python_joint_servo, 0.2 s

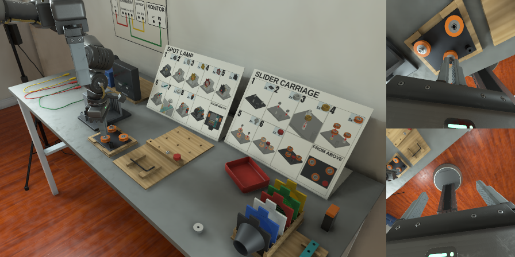R joints 126 24 -83 130 -84 39 -160, 360 -141 476, 0 0 -100, 0 -100 0, 110. L joints 73 42 -108 112 -66 -23 133, 403 280 56, 0 0 -100, -41 -91 0, 9. Torso joints 853. Base. Camera 346 -700 680, 33 77 -55, 92 -40 0
right.servo_j([2.197, 0.425, -1.443, 2.274, -1.461, 0.680, -2.786])
right.gripper.move(0.110)
left.servo_j([1.272, 0.731, -1.894, 1.951, -1.154, -0.395, 2.326])
left.gripper.move(0.009)
torso.move(0.853)
base.move(0.000, 0.000, 0.000)

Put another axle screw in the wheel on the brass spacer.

left.servo_j([1.260, 0.728, -1.895, 1.938, -1.142, -0.402, 2.313])
left.gripper.move(0.000)
